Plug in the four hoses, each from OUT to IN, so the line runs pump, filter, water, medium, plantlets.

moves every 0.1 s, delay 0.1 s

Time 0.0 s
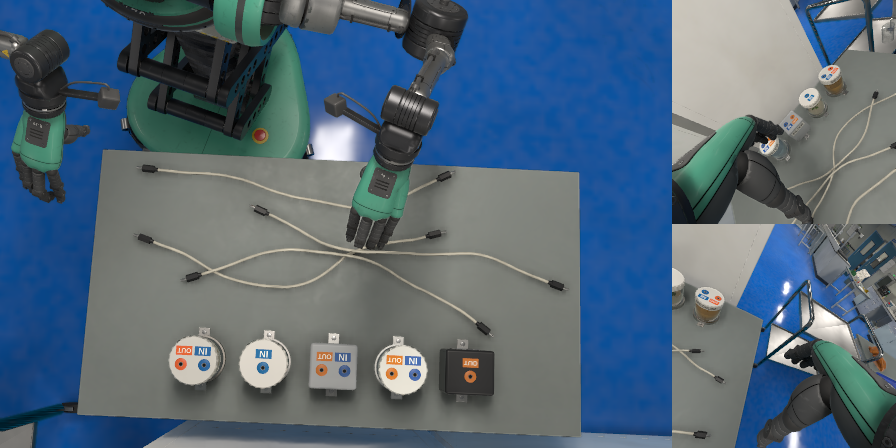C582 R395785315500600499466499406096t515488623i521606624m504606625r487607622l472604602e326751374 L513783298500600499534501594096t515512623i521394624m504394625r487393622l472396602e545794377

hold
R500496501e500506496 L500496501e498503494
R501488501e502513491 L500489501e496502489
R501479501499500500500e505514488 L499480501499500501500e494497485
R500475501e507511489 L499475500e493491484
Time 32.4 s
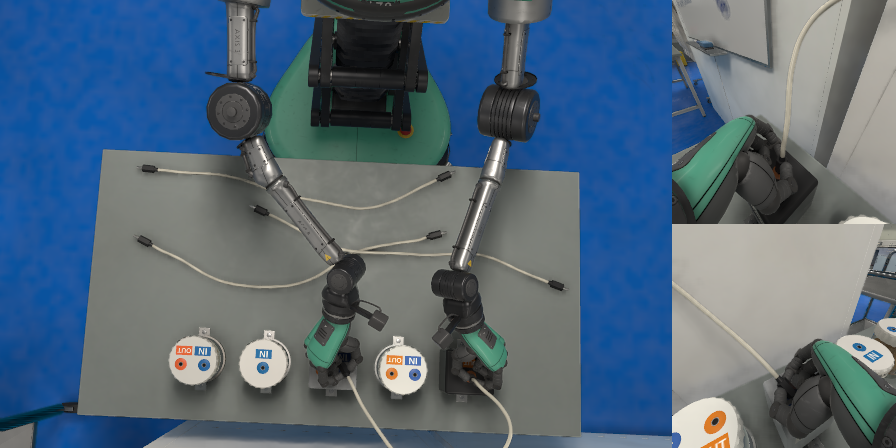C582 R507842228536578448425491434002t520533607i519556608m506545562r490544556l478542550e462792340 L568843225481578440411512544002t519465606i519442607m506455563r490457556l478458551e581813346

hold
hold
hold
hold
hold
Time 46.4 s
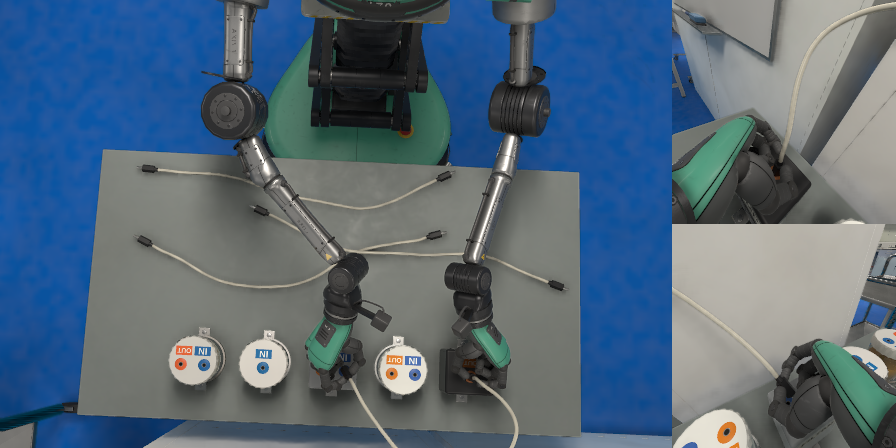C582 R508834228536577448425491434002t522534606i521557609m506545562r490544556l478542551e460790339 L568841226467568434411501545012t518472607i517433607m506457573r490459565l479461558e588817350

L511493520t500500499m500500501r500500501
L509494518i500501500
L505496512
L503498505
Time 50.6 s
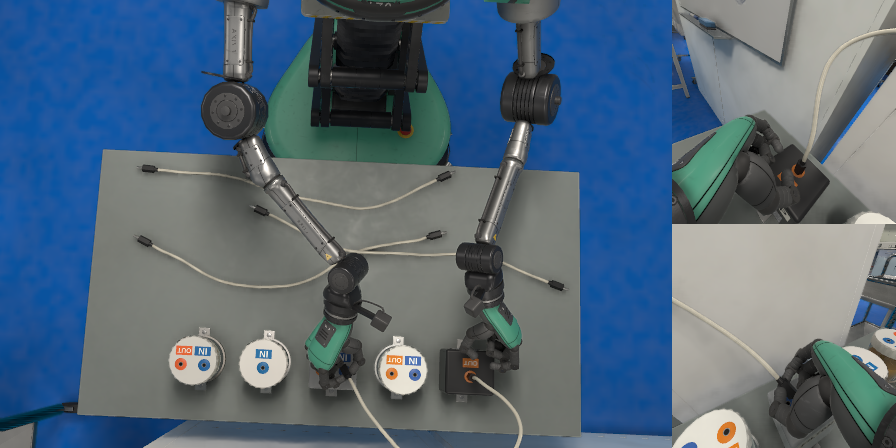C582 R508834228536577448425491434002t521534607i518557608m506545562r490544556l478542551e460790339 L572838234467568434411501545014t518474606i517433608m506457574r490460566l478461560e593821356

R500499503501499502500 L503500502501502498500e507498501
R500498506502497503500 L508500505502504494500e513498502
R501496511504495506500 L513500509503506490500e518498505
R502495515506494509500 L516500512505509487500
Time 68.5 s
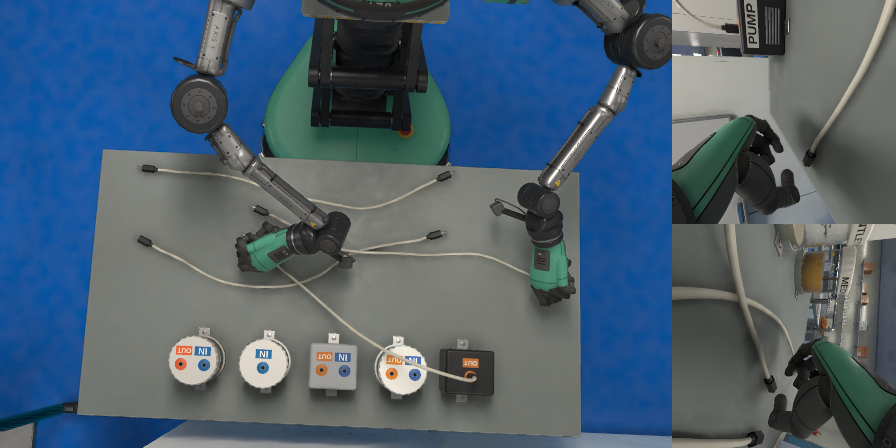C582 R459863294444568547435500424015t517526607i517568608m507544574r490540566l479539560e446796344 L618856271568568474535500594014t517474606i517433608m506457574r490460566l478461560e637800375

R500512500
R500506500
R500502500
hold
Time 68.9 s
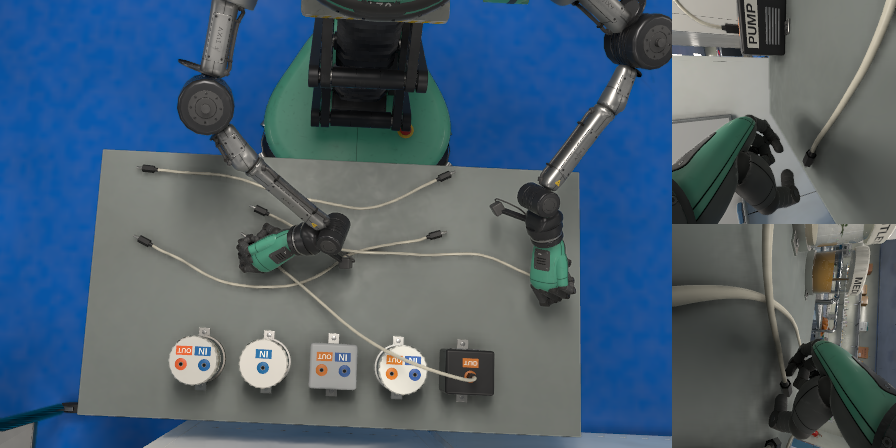C582 R459867294444568546436499423015t517526606i517568608m507544574r490540566l479539560e447797345 L618856272568568474535500594014t517474606i517433608m506457574r490460566l478461560e637800375

Rt501503500i500497500
Rt501505500i500495500
hold
Ri501495500
Ri501495500
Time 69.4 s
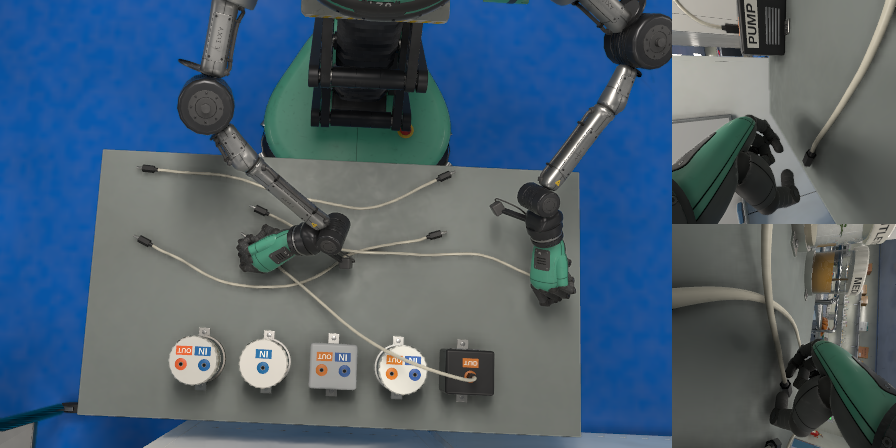C582 R459867294444568546436499423009t517530606i517565608m507544574r490540566l479539560e447797345 L618856272568568474535500594014t517474606i517433608m506457574r490460566l478461560e637800375

Rt501501500i501495500
Rt501502500i501495500
Rt500503500i500495500
Rt500503500i500495500
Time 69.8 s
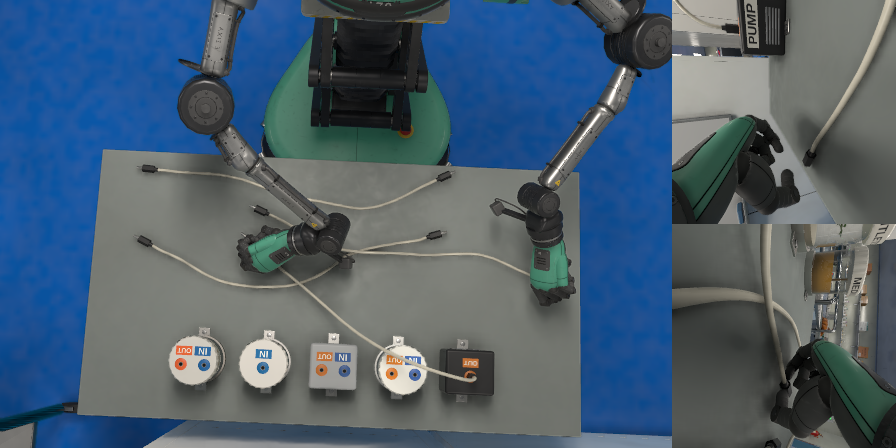C582 R459867294444569546436499423005t517532606i518560608m507544574r490540566l479539560e447797344 L618856272568568474535500594014t517474606i517433608m506457574r490460566l478461560e637800375

Rt501502499i501497499
Rt502511494i502489494m500500497r500500497l500500498
Rt503519489i504482488l501500497
Rt503521487i504480486m500500497r500500497
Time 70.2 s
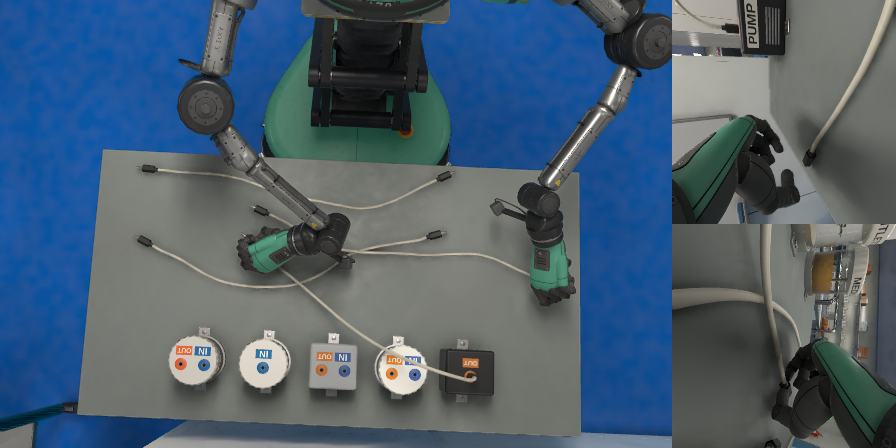C582 R459867294444569546436499423003t517534606i518559607m507544572r490540565l479539559e447797345 L618856272568568474535500594014t517474606i517433608m506457574r490460566l478461560e637800375

Rt503522486i505479486m500500497r500500497l501501497
R500502501m500500497r500500497
Rt503522486m500500497r500500497l500500498
Rm500500497r500500497l500500498
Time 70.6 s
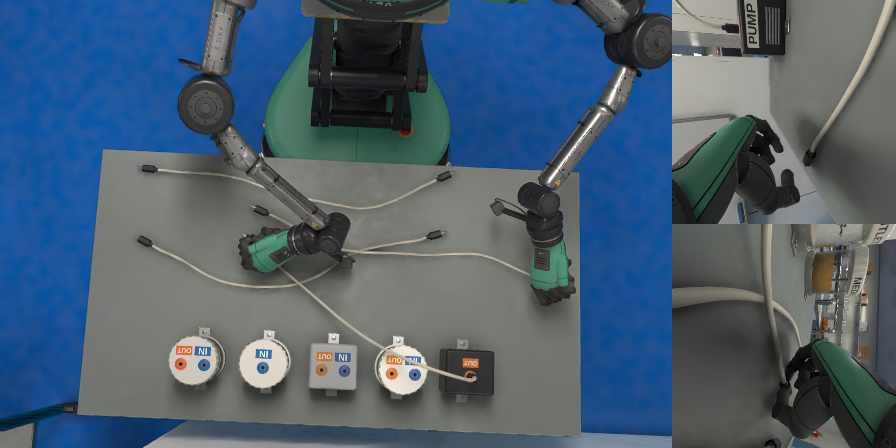C582 R460867294444569546436499423002t517534606i518559608m507544569r490540561l479540555e447797345 L618856272568568474535500594014t517474606i517433608m506457574r490460566l478461560e637800375

R500501501
R500496500499500499500i505478485m500500497r500501497l500501498
R501489499498501497500
R501478495495502493500t502521486i504480486m500501497l500501498
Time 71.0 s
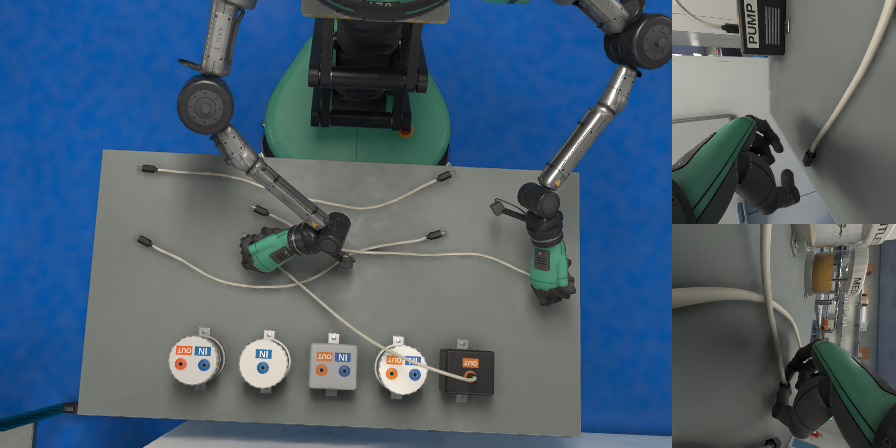C582 R460866294445570546436499423002t518534607i518558608m507544565r490541558l479540553e445796345 L618856271568568474535500594014t517474606i517433608m506457574r490460566l478461560e637800375

R502470490492503489500t501517490i503484490r499501498e479483501
R501469487490503487500t500512493i502488493m500501498l500501498e478482502
R501471485489504486500t500511493r500501499
R500472484489504486500t500510494i501489494r500502499
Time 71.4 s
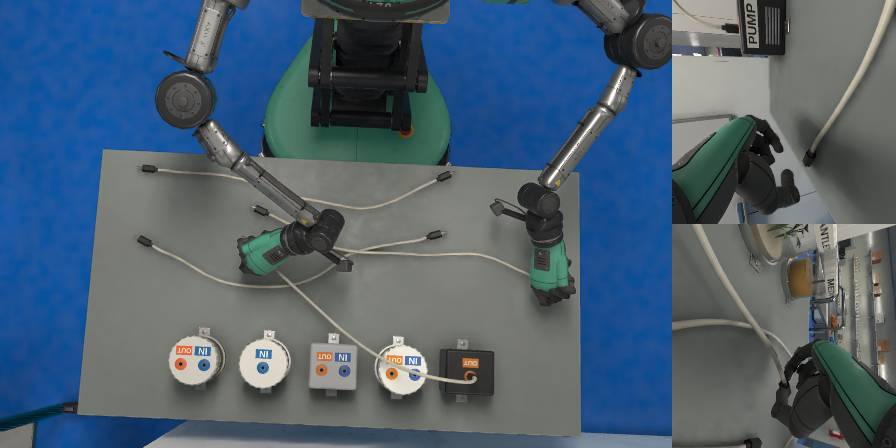C582 R461855289458583538433500426003t518534607i518558608m507545562r490542556l478542550e436790346 L618856271569568474535500594014t517474606i517433608m506457574r490460566l478461560e637800375

R501473484490504486500
R501473484490504486500l500500501
R501473483489504486500
R502474483489503486500
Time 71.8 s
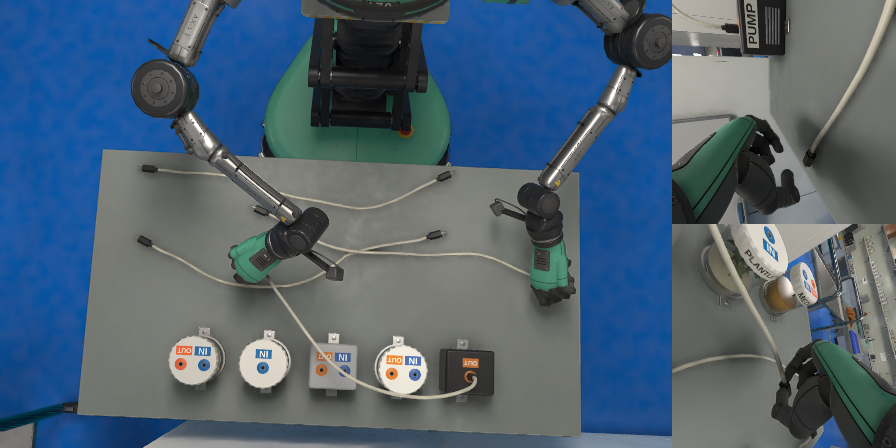C582 R462843282479594526429503430003t518534607i518558608m507545562r490543555l478542550e430786348 L618856271568568474535500594014t517474606i517433608m506457574r490460566l478461560e637800375

R503475482489503486500
R504476481489504486500e491492504
R505477479489504486500
R508478477489504486500
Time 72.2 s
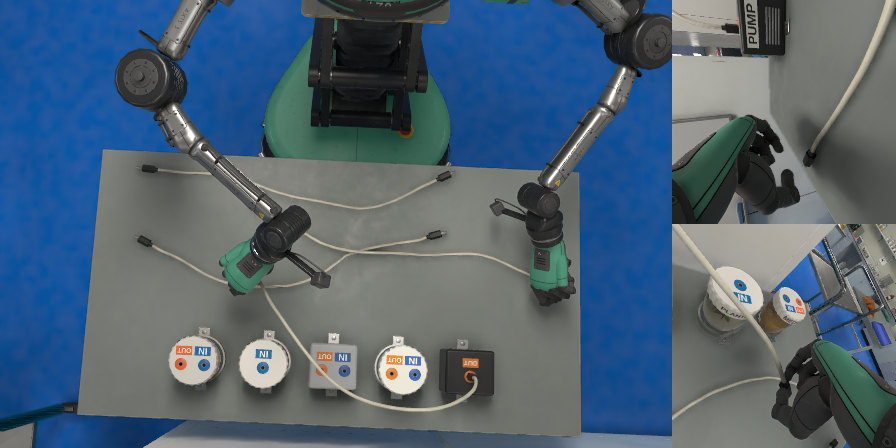C582 R464833273500599511426507433003t518534607i518558608m507545562r490543555l478542551e426783350 L618856271569568474535500594014t517474606i517433608m506457574r490460566l478461560e637800375

R509480477489504486500
R511482475489503486500
R513483472489503486500
R516485470489504486500t501512493i503488493m500500501r500500501
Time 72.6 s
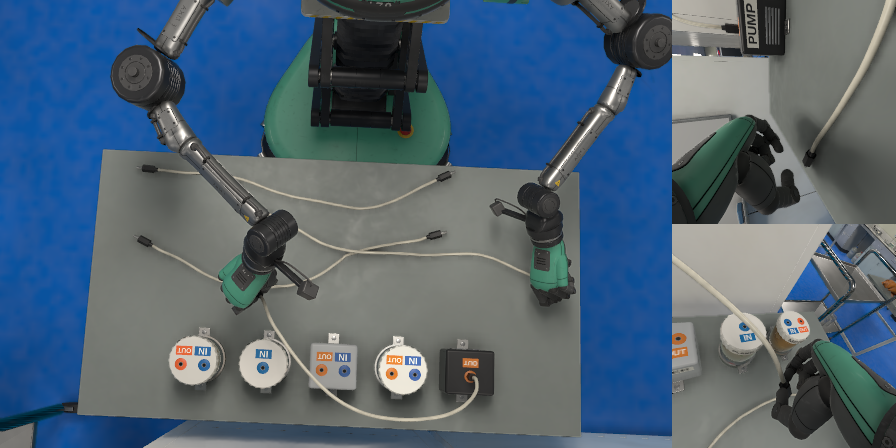C582 R469825262521598494425512435003t518534606i518558608m507545562r490543555l478542551e427783349 L618856271568568474535500594014t517474606i517433608m506457574r490460566l478461560e637800375

R519487470488504487500t501514492i503486492
R523492469487503488500t501516490i502484490e513502493
R527496469486502489500t502518489i501483488
R532503470485502491500t503520487i503481486
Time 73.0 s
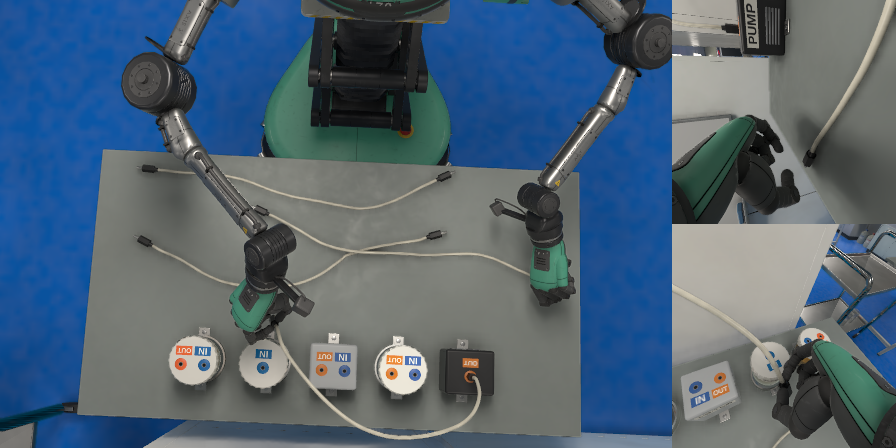C582 R479820248538590477425515436003t517534606i520558608m507545563r490543556l478542551e433784346 L618856271569568474535500594014t517474606i517433608m506457574r490460566l478461560e637800375

R537512472484502493500t503522486i503479485
R541519474484501496500
R542524478484500499500t503523485
R539524481485500500500
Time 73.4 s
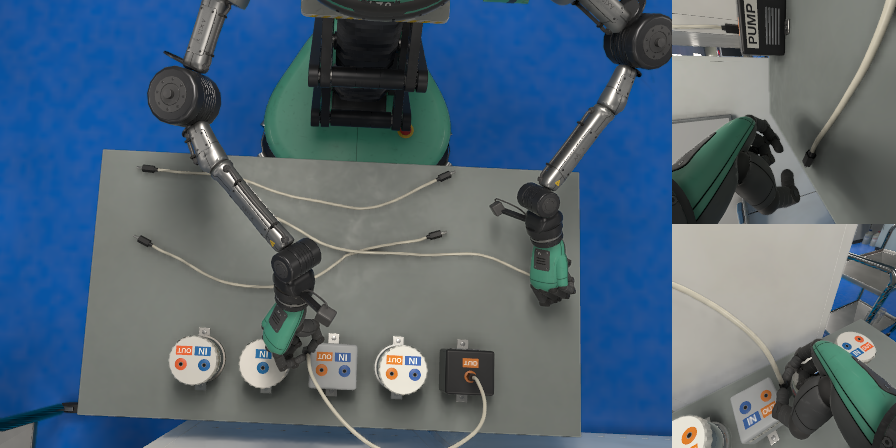C582 R495825235545579458425507435003t517534607i519558608m507545563r490543556l478542551e445790343 L618856271569568474535500594014t517474606i517433608m506457574r490460566l478461560e637800375

R534523485487500501500e532510495
R525516489491500501500
R516510494494500501500
R507505498t503521486i504480485r500500499
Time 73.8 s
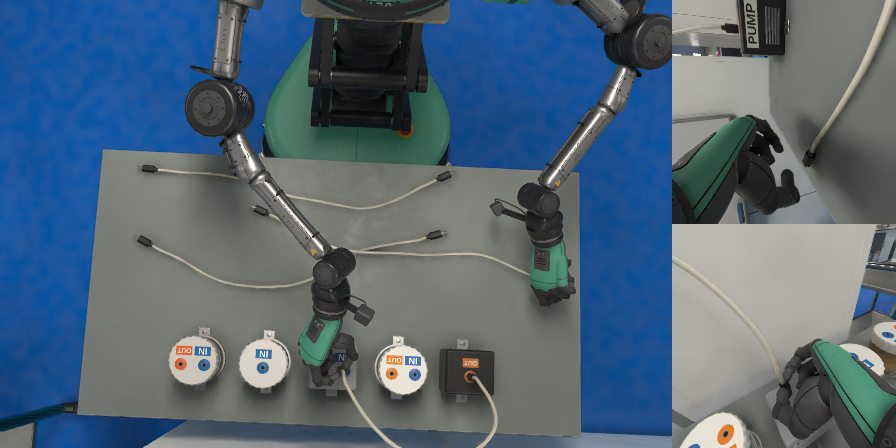C582 R507832229544572446425496434003t517534607i519558608m507545563r490543556l478542551e456793341 L618856271568568474535500594014t517474606i517433608m506457574r490460566l478461560e637800375

Rt502517490i503484489m500500499l500500499
Rt502512493i502488493m500501498r500501498l500501499
Rt501510494i502490494r500501499
Rm499500500l501500500
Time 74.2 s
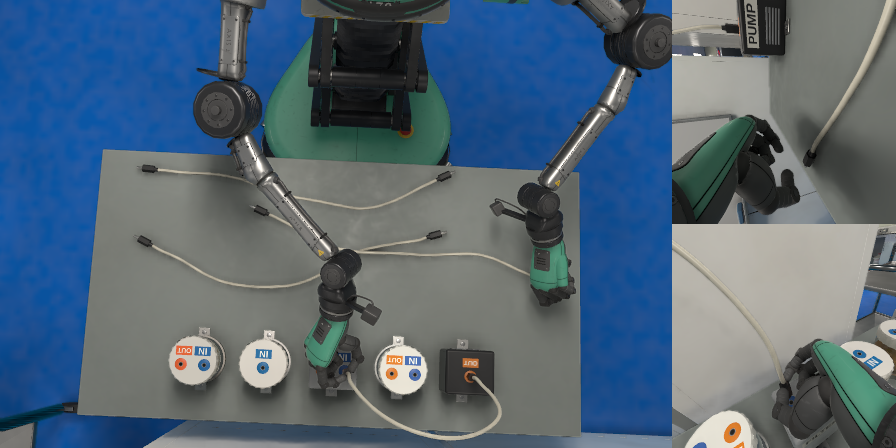C582 R508833228544571445425495434003t517534607i519558608m507546561r490544555l477542550e457794341 L618856271569568474535500594014t517474606i517433608m506457574r490460566l478461560e637800375

Rm500499501r500500501
R500501500500500498500
R499504500500500497500
R497505500500501496500
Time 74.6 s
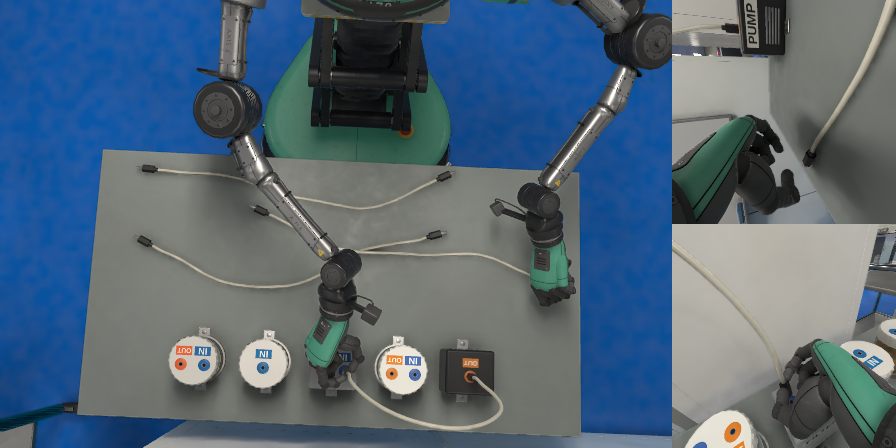C582 R508834228545570445425496434003t517534606i519558608m507545562r490544555l478542550e457794341 L618856271568568474535500594014t517474606i517433608m506457574r490460566l478461560e637800375

R497505501500500496500
R499505501
R500506500
R500506500
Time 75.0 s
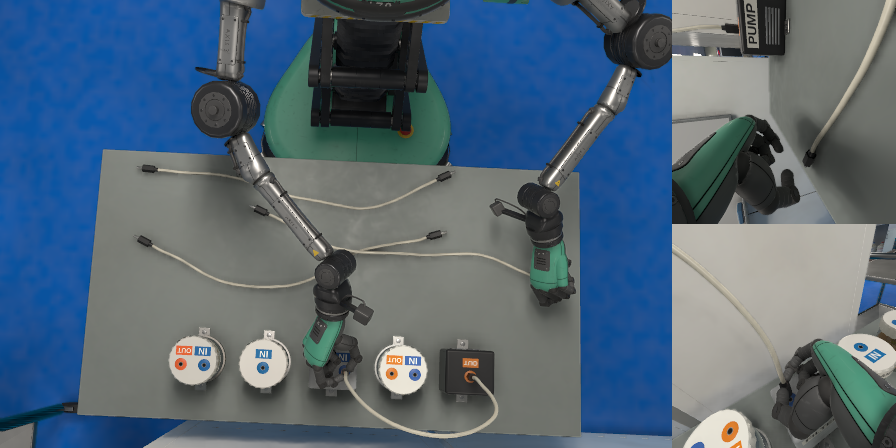C582 R508836228548568445425499434003t517534606i519558608m507545562r490544556l478542550e456796342 L618856271569568474535500594014t517474606i517433608m506457574r490460566l478461560e637800375

R500507501
R500505501
Rt502511494i502489493r499499500
Rt502514493i502486492
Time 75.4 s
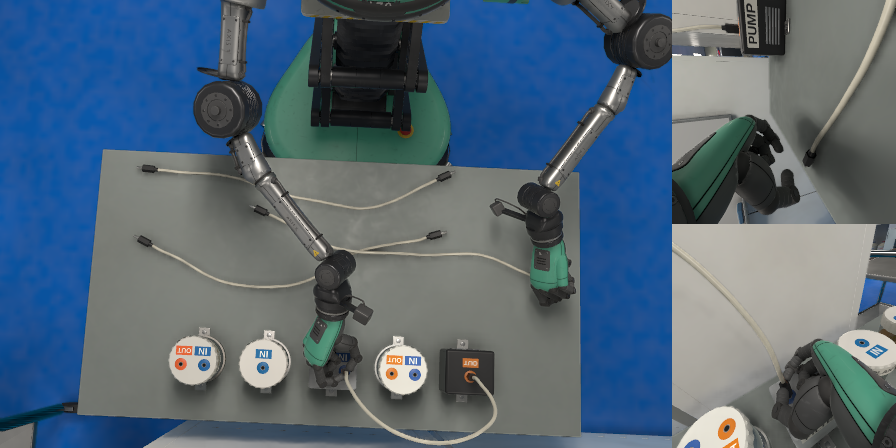C582 R508838229548568445425499434003t518534606i519558608m507545562r490544556l478542550e457796342 L618856272569568474535500594014t517474606i517433608m506457574r490460566l478461560e637800375

Rt502516491i503484490
Rt502518489i502483488
Rt502519488i503482487
Rt502522487i505480486
